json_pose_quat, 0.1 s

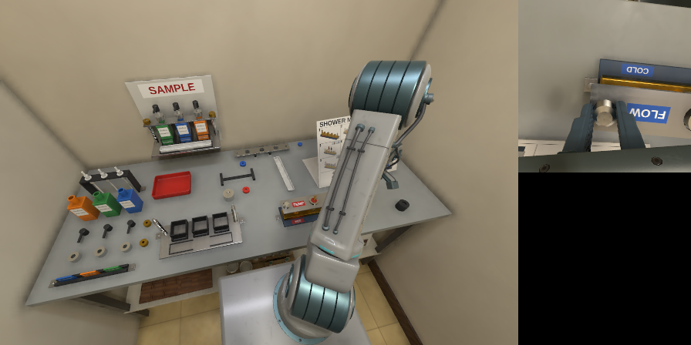R 373 -344 98, 0 0 -100, -20 98 0, 24. Base. Head -12 49. Camera 0 134 736, 65 -13 -75, -20 -98 0
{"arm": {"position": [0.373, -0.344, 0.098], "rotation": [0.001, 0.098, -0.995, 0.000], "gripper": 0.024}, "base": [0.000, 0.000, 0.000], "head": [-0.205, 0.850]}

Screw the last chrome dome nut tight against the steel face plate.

{"arm": {"rotation": [0.002, -0.147, -0.989, 0.004], "gripper": 0.000}, "base": [0.000, 0.000, 0.001]}
